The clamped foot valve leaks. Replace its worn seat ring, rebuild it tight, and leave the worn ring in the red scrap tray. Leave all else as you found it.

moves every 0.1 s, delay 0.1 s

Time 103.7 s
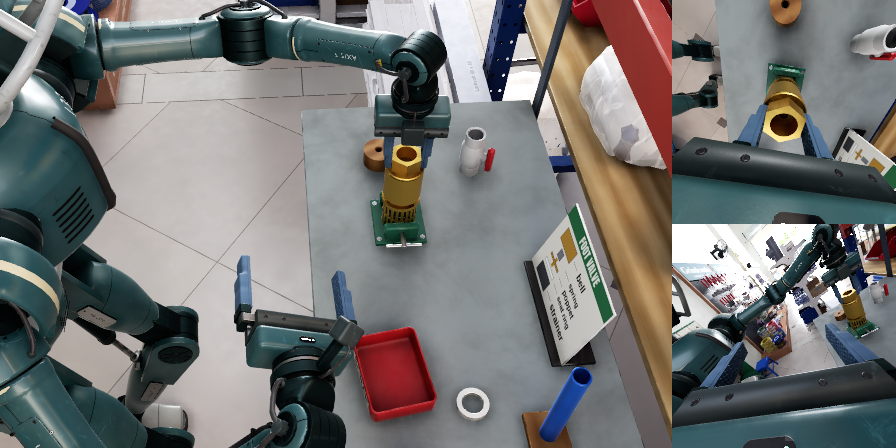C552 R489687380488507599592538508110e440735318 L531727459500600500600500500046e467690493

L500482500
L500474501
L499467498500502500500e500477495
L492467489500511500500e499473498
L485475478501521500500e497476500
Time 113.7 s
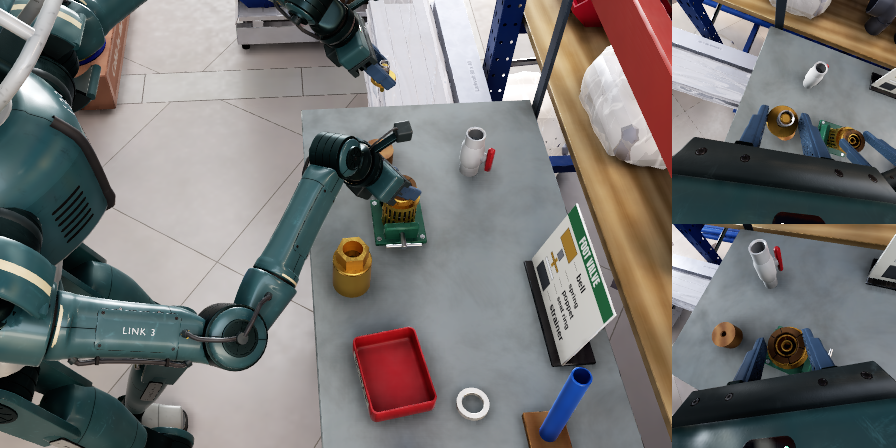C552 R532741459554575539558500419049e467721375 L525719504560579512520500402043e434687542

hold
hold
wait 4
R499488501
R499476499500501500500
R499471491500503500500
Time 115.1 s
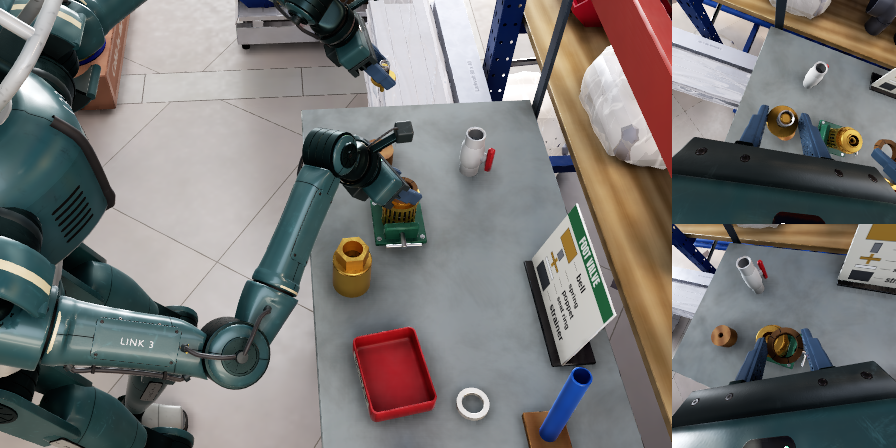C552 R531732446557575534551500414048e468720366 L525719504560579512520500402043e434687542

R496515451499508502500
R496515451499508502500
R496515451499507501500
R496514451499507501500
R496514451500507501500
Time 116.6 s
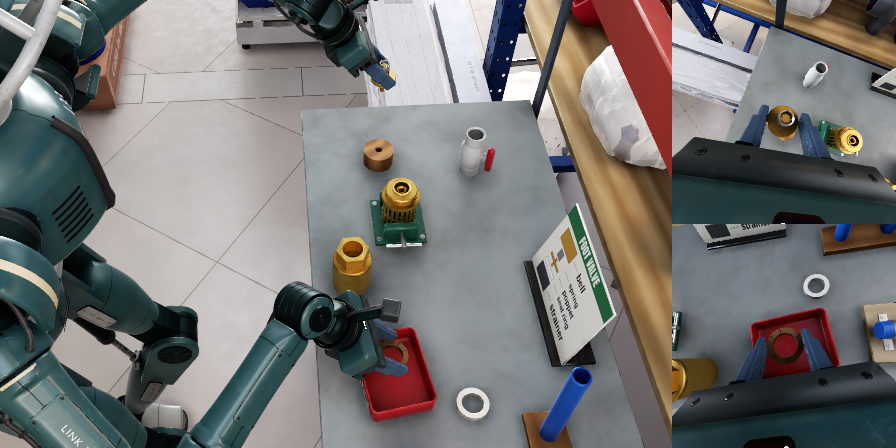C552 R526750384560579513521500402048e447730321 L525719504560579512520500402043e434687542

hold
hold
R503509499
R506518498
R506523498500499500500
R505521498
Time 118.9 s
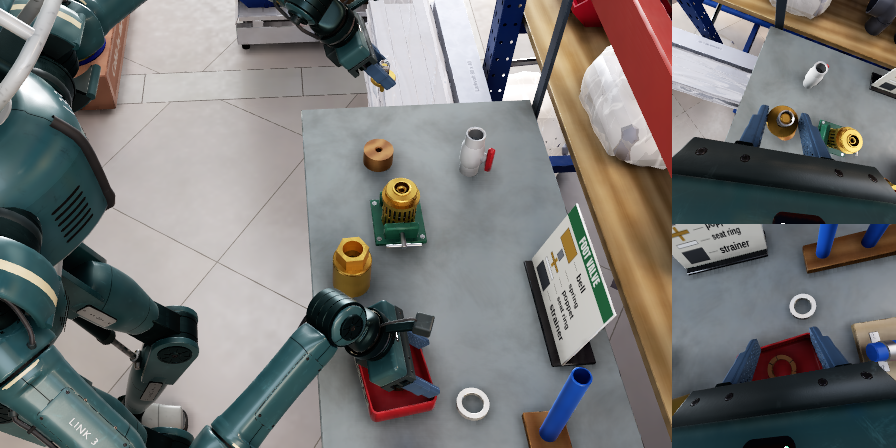C552 R540752378563577505508500400070e452729326 L525719504560579512520500402043e434687542

R535504485500513498500
R527503488500510498500e513490511
R516502493e509489502
R506501497500502499500e504491497
Re502494496
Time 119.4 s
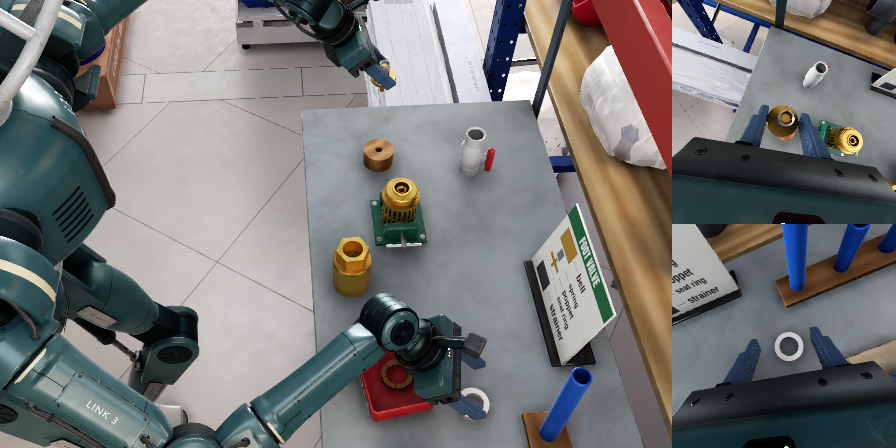C552 R556754371565576492488500401070e459725333 L525719504560579512520500402043e434687542

Le499496500
hold
hold
hold
R500508500500500500493
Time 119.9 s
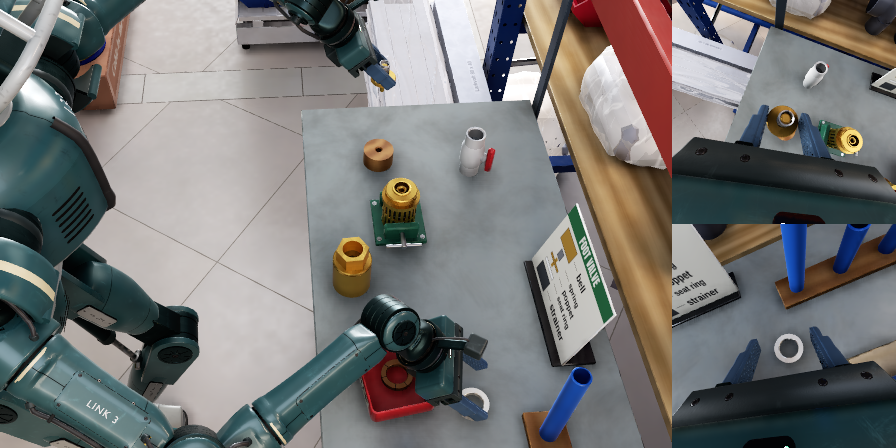C552 R556754371565575492487500401070e459724332 L525719504560579512520500402043e433686542

R500516500
R500519500
R500515500
R500512501
R500509501
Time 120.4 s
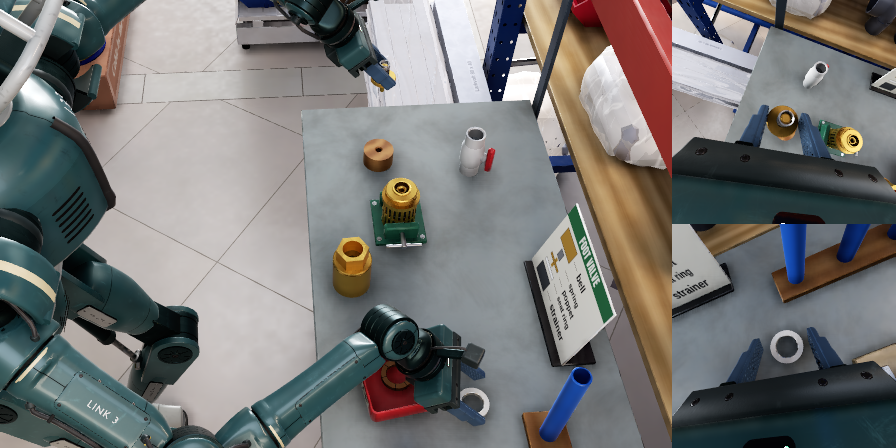C552 R556761371565575492487500401063e458726333 L525719504560579512520500402043e433686542

R500506500
R500504500
hold
hold
R500499499500500500479
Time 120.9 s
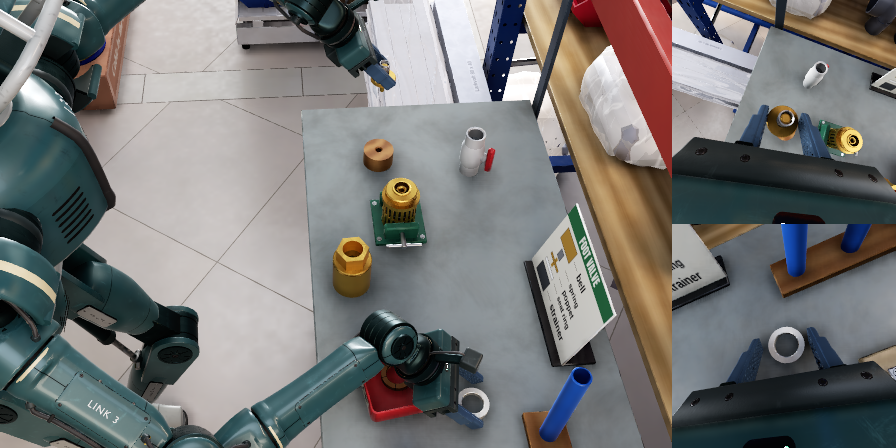C552 R556764371565575492487500401063e458727334 L525719504560579512520500402043e433686542

hold
hold
R500500500
hold
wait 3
R500486501500498500500
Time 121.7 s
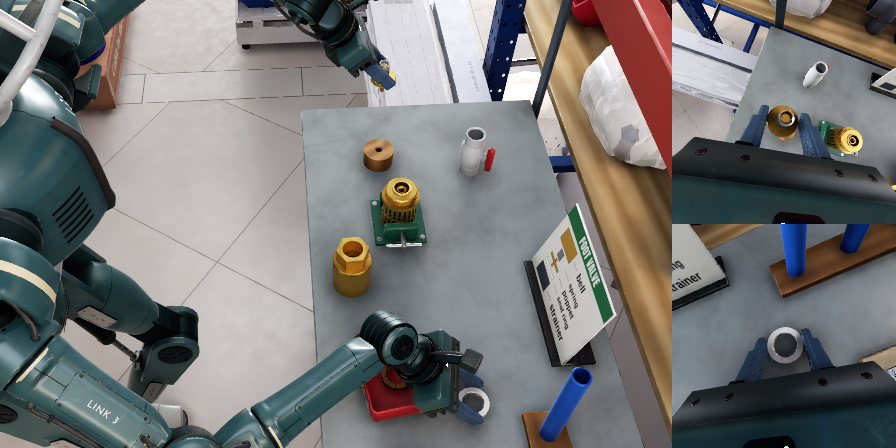C552 R556764371565575492487500401048e458727334 L525719504560579512520500402043e433686542

R500471501500496500500
R500456502500494500500
R499451506500492500500
R496451518500489500500
R492458531500488500500
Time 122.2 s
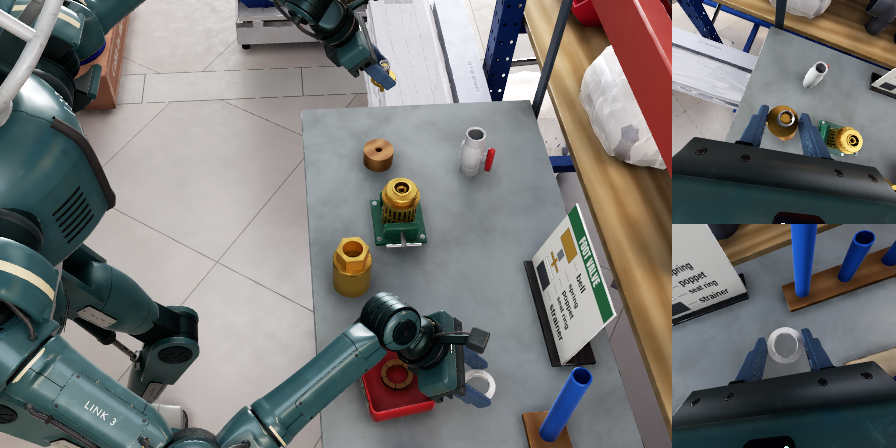C552 R556747372566575497496500400048e460721331 L525719504560579512520500402043e433686542

R489472543500488500500
R487486551500488500500
R485496555500488500500
R485499555500489500500
R485501555500489500500
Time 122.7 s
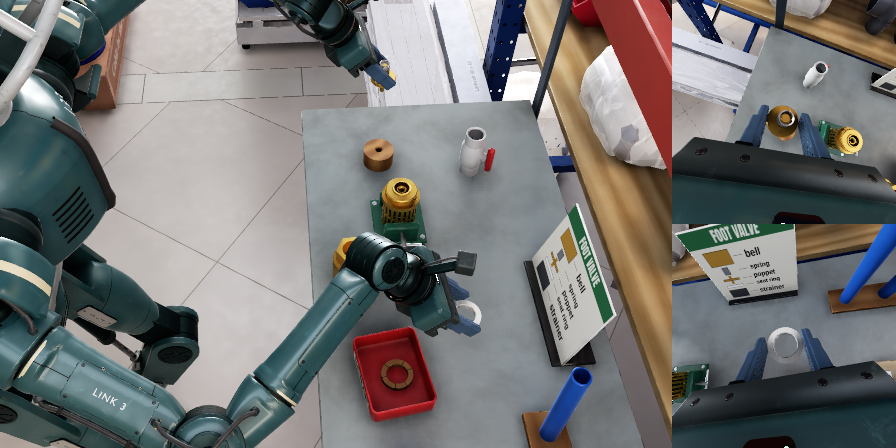C552 R550735395565575512518500402048e465717337 L525719504560579512520500402043e433686542

R485501555501489500500
R484501555501489500500
R484501555500489500500
R484501556500489500500
R485500555500489500500
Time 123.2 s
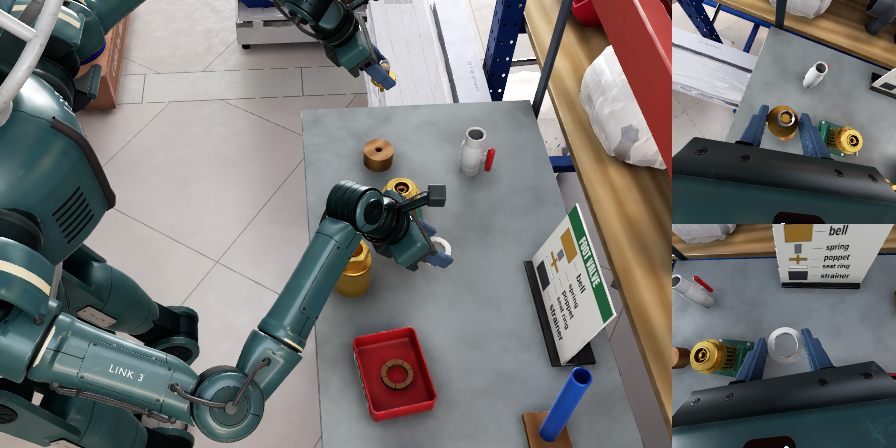C552 R542735425561575525538500407048e469718352 L525719504560579512520500402043e433686542

R485500555500489500500
R484501554500490500500
R485500548501491500500
R488500540501492500500
R493500523500495500500
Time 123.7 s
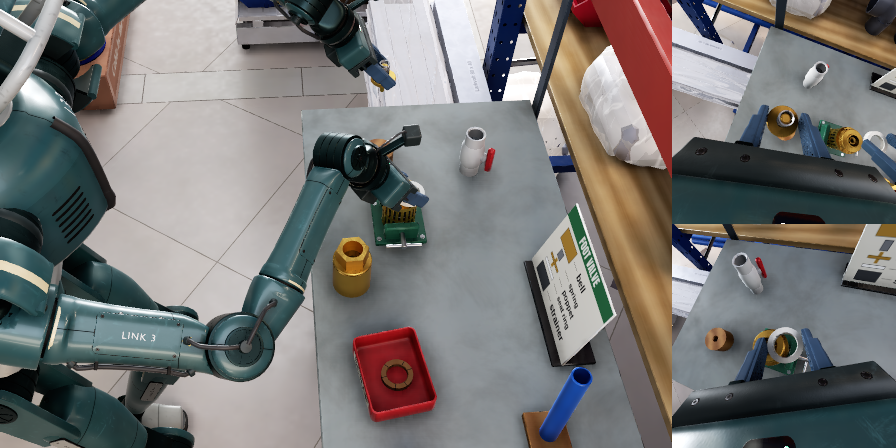C552 R534736453555576536554500416048e470716370 L525719504560579512520500402043e433686542

R497500509500498500500
hold
R500500500
hold
hold
hold
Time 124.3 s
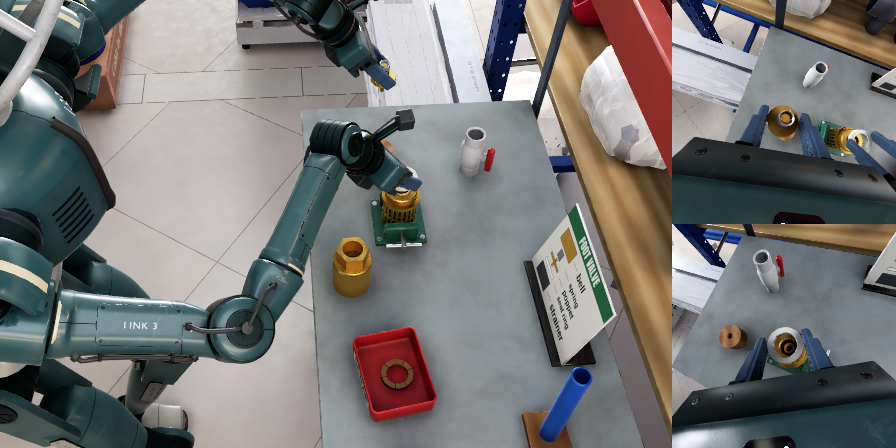C552 R532736460553576538558500419048e470715374 L525719504560579512520500402043e433686542

R500506499
R500513498
R501514498
R500509499
R500505499
hold
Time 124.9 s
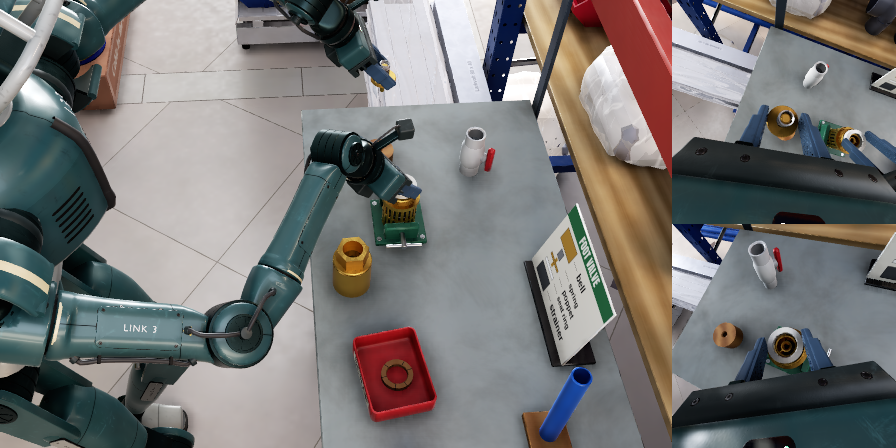C552 R532740459553576538558500419048e469717373 L525719504560579512520500402043e433686542

R500501500
R500501500
hold
hold
R500501500500500500512
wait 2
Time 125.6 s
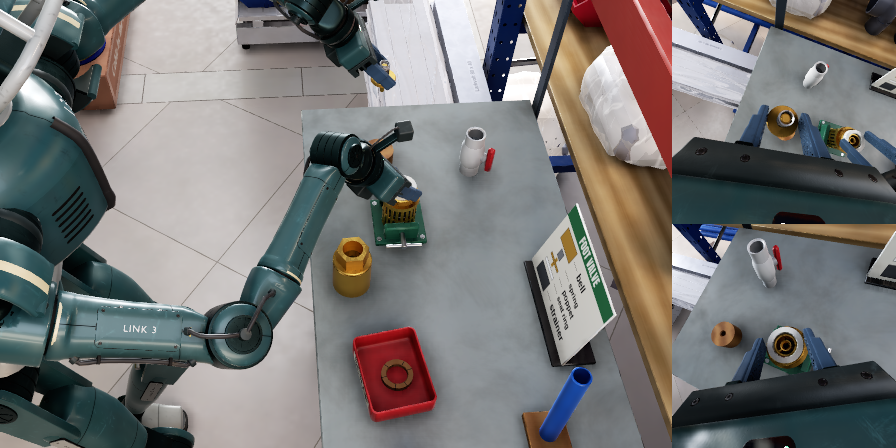C552 R532741459553575538558500419058e469717373 L525719504560579512520500402043e433686542

hold
R500494500
R500483500
R494476494500500500510 L501500493500502499500
R483475485500501501500 L503502479500505499500
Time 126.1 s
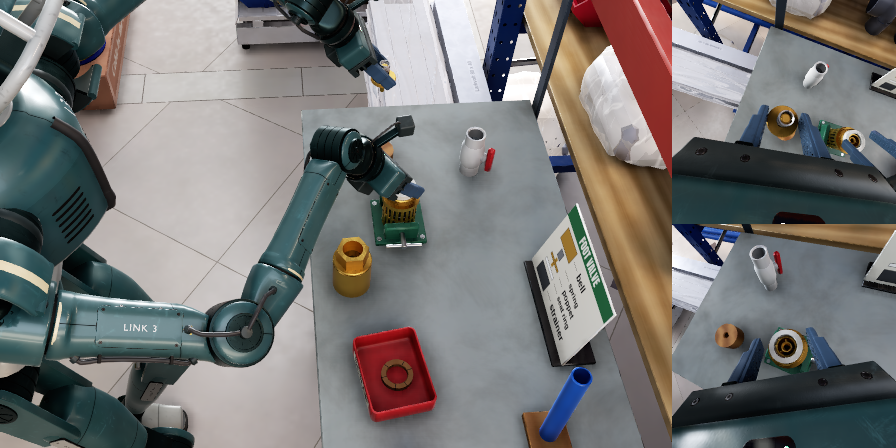C552 R532737459554575538558500419060e470716373 L525719504560579512519500402043e433686542

R475479475499502501500 L506505464500509499500
R470484470499502501500 L508506453500513499500
R467488468 L509507448500514499500
R465489467499502502500 L509508447500513499500
R465489467 L508510450500511499500
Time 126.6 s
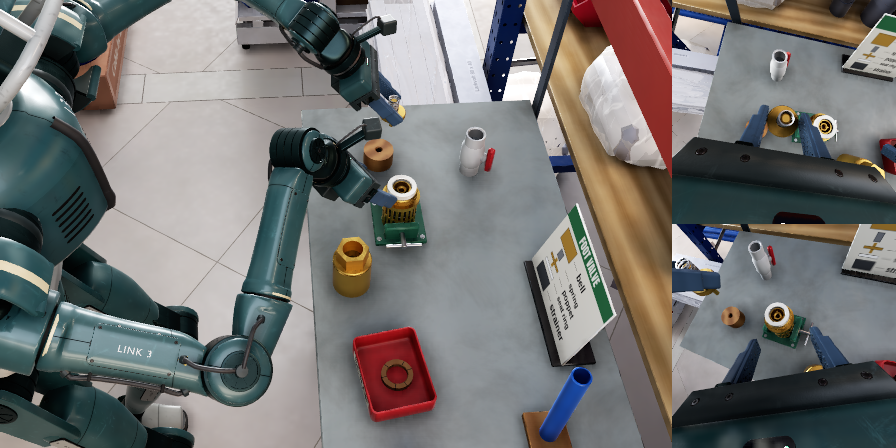C552 R517727445554576536556500417070e470716360 L529722482563578500500500400043e442687536

R465489467499502502500 L507511456499508499500e520504479
R465489468e494504476 L506510462499506499500e517502481
R465489468499502502500e495502477 L505510468500504499500e515502482
R468491470e498492474 L503509477500502500500
R473491474499501501500e498487475 L502503489
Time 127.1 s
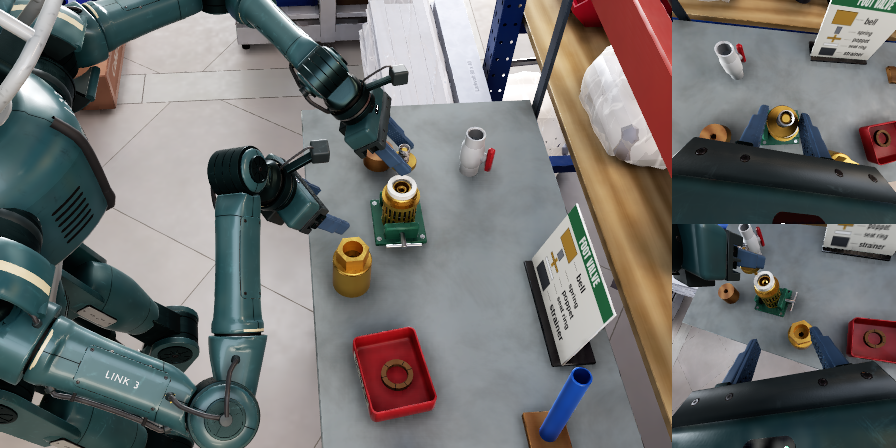C552 R499721428553578533553500415070e467718346 L533728461563577492487500401043e452690525

R481494482499501501500
R491497492
R498500498
hold
hold
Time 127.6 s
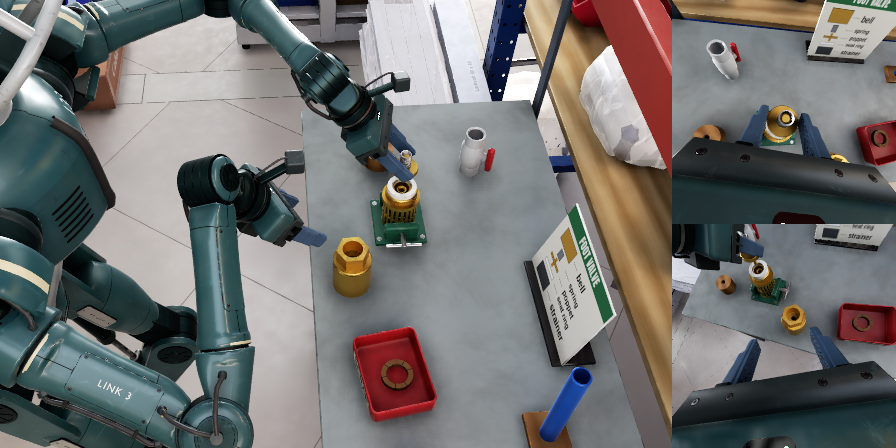C552 R492719421553579532552500415070e467715339 L533729460563577492487500401043e454690524

hold
L500507500
L500514500
L499517499
L500514499
L499513499
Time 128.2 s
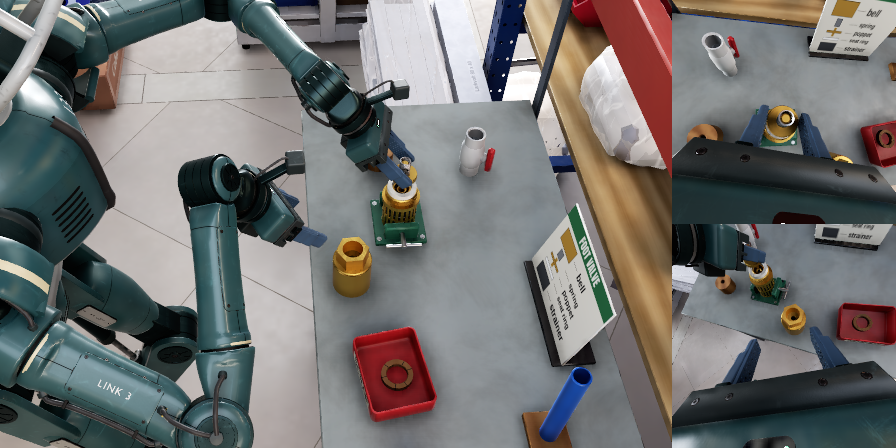C552 R492719421553579532552500415070e467715339 L533733460563577492488500401043e453692523

L500511500
L500508500
L500504500
hold
hold
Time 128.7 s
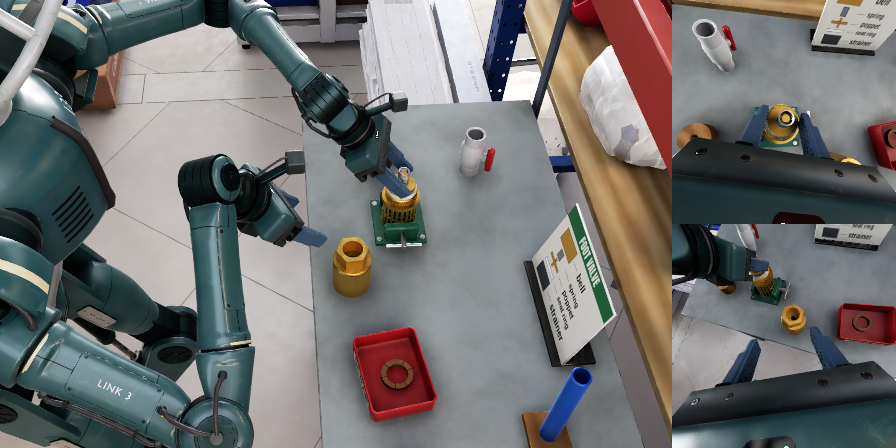C552 R492719421553579532552500415070e467715339 L533738460563577492487500401043e453695523

R498500485500503500500e497490482 L500501500500500500515
R495499468500506500500e491488467 L500499500
R494498454500508500500e484492459 L500489500
R493499449500509501500 L499477500500500501521
R492499446500509501500 L497470498500499504500
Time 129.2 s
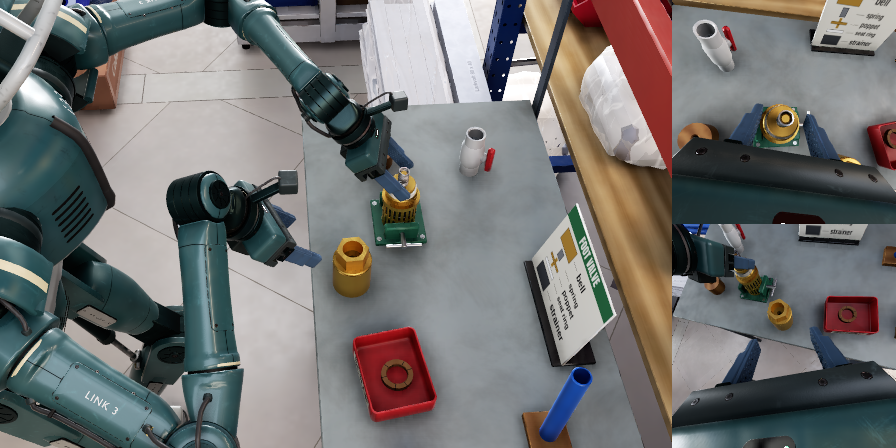C552 R491719410555578528546500411070e463711328 L533737460563577492487500401058e453694523

R492499447500509500500 L494469493500498507500
R493499453500509500500 L486485480501495513500
R495499462499507500500 L478504468501492520500
R498500478499504500500 L473514462500491523500
L472515461500491524500
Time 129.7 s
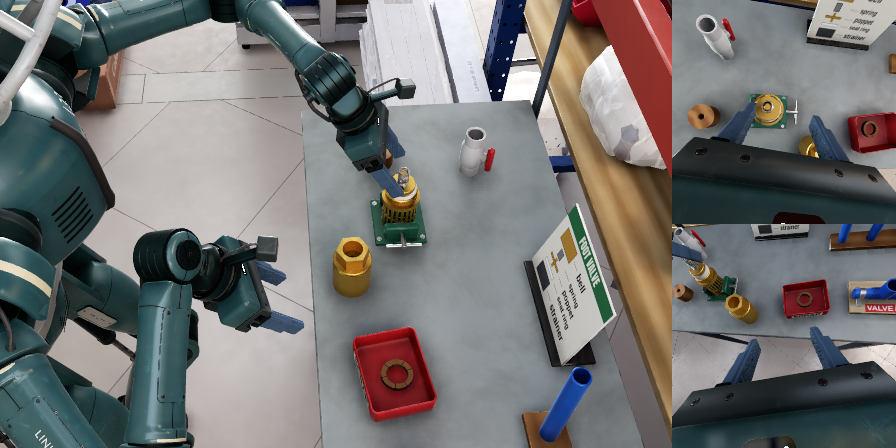C552 R487718384559579519531500405070e447708306 L527728452548588496494498400075e459688515

R500500500 L472515462501491524500
L472514463501492523500
L476512467500493520500
L481509474500494515500
L489505486500497508500
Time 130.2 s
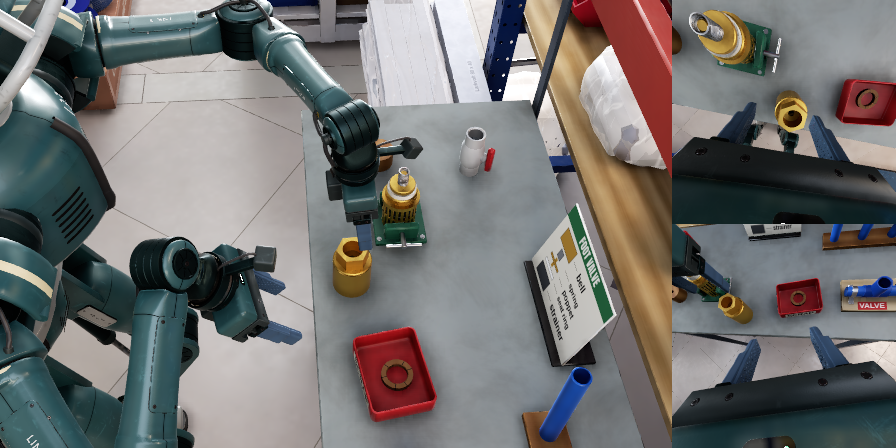C552 R486718382559579518530500405070e445708305 L513735431508600500510499401075e467689493

L496502495500499503500
hold
hold
hold
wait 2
L500509500500500500488
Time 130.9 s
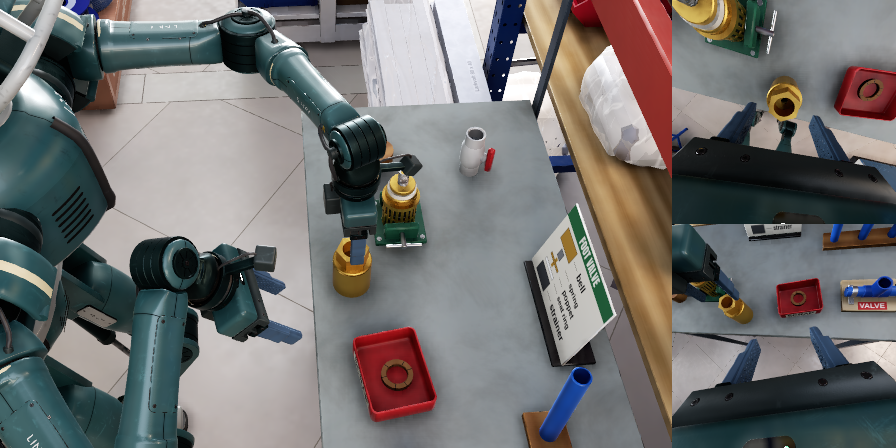C552 R487718382559579518530500405070e445708305 L510736428500600500513500401075e468690488

L500518500
L500522500
L500519500
L500516500
L500513500
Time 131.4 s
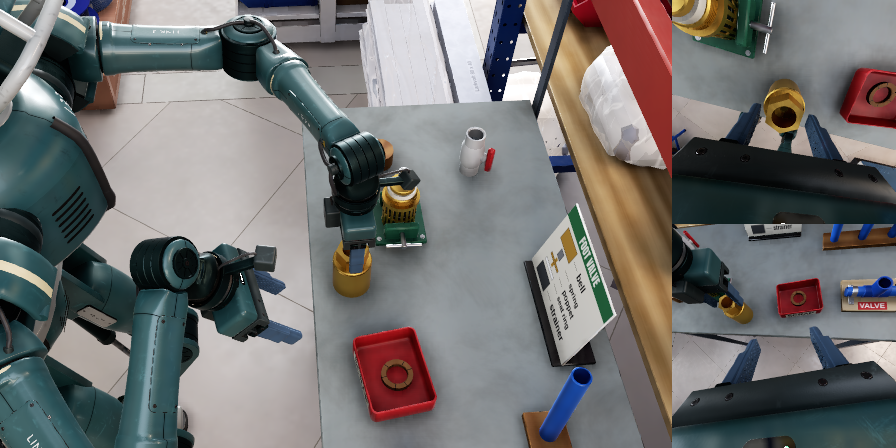C552 R487718382559579518530500405070e445708305 L510745428500600500513501401063e468694489

L500508500
L500505500
hold
hold
L501500500500500500472
